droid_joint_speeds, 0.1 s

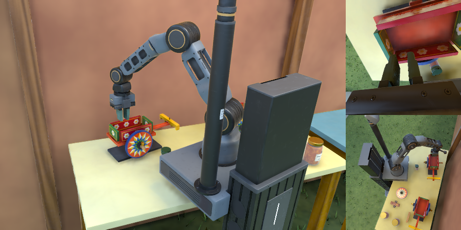R joints -24 29 102 3 52 25, 468 192 944, -7 2 -100, -6 -100 -2, 18. Torso joints 507. Base. Camera -680 788 1585, 72 -54 -44, -59 -81 4

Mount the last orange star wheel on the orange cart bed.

[0.60, -0.09, 0.16, 0.09, 0.37, -0.47, 0.44, 0.000, 0.000, 0.000, 0.00]
